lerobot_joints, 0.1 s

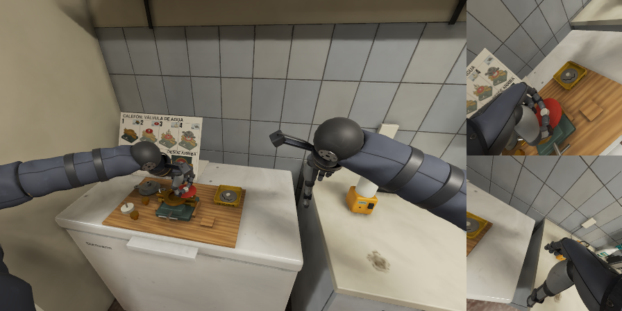R joints 92 17 -75 97 -123 97 -106, 560 5 222, 0 0 -100, 100 0 0, 96, tips 15 -12 123, 21 106 124, 4 106 125, -13 107 122, -28 104 102. L joints 111 82 -113 116 67 -57 44, 507 379 122, 0 -1 -100, -100 -3 0, 6, tips 17 -30 106, 18 -57 108, 7 -44 64, -10 -41 58, -21 -41 52. Torso joints 668. Base. Camera 132 36 553, 78 35 -52, 40 -92 0
{"right_j1.pos": 91.5, "right_j2.pos": 16.8, "right_j3.pos": -74.5, "right_j4.pos": 97.5, "right_j5.pos": -123.2, "right_j6.pos": 97.3, "right_j7.pos": -106.2, "right_grip.pos": 100, "right_thumb_x.pos": 14.9, "right_thumb_y.pos": -12.0, "right_thumb_z.pos": 123.1, "right_index_x.pos": 21.1, "right_index_y.pos": 105.6, "right_index_z.pos": 124.2, "right_middle_x.pos": 3.9, "right_middle_y.pos": 106.3, "right_middle_z.pos": 125.3, "right_ring_x.pos": -12.6, "right_ring_y.pos": 106.7, "right_ring_z.pos": 121.6, "right_little_x.pos": -28.2, "right_little_y.pos": 104.4, "right_little_z.pos": 102.2, "left_j1.pos": 110.9, "left_j2.pos": 81.6, "left_j3.pos": -113.1, "left_j4.pos": 116.4, "left_j5.pos": 67.2, "left_j6.pos": -57.3, "left_j7.pos": 43.7, "left_grip.pos": 6, "left_thumb_x.pos": 17.3, "left_thumb_y.pos": -29.6, "left_thumb_z.pos": 106.4, "left_index_x.pos": 18.5, "left_index_y.pos": -56.9, "left_index_z.pos": 107.8, "left_middle_x.pos": 6.6, "left_middle_y.pos": -44.4, "left_middle_z.pos": 64.3, "left_ring_x.pos": -9.7, "left_ring_y.pos": -41.3, "left_ring_z.pos": 57.8, "left_little_x.pos": -21.4, "left_little_y.pos": -41.2, "left_little_z.pos": 52.0, "t1.pos": 668.2, "forward.pos": 0.0, "left.pos": 0.0, "turn_left.pos": 0.0}

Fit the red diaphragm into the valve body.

{"right_j1.pos": 91.5, "right_j2.pos": 16.9, "right_j3.pos": -74.5, "right_j4.pos": 97.5, "right_j5.pos": -123.2, "right_j6.pos": 97.3, "right_j7.pos": -106.3, "right_grip.pos": 100, "right_thumb_x.pos": 14.9, "right_thumb_y.pos": -12.0, "right_thumb_z.pos": 123.1, "right_index_x.pos": 21.1, "right_index_y.pos": 105.6, "right_index_z.pos": 124.2, "right_middle_x.pos": 3.9, "right_middle_y.pos": 106.3, "right_middle_z.pos": 125.3, "right_ring_x.pos": -12.6, "right_ring_y.pos": 106.7, "right_ring_z.pos": 121.6, "right_little_x.pos": -28.2, "right_little_y.pos": 104.3, "right_little_z.pos": 102.2, "left_j1.pos": 108.6, "left_j2.pos": 83.0, "left_j3.pos": -113.1, "left_j4.pos": 113.0, "left_j5.pos": 63.0, "left_j6.pos": -58.0, "left_j7.pos": 49.7, "left_grip.pos": 3, "left_thumb_x.pos": 17.2, "left_thumb_y.pos": -30.8, "left_thumb_z.pos": 104.6, "left_index_x.pos": 19.4, "left_index_y.pos": -53.5, "left_index_z.pos": 106.3, "left_middle_x.pos": 6.6, "left_middle_y.pos": -44.6, "left_middle_z.pos": 64.3, "left_ring_x.pos": -10.0, "left_ring_y.pos": -40.9, "left_ring_z.pos": 58.5, "left_little_x.pos": -20.4, "left_little_y.pos": -40.4, "left_little_z.pos": 52.5, "t1.pos": 668.3, "forward.pos": -0.1, "left.pos": 0.0, "turn_left.pos": 0.0}
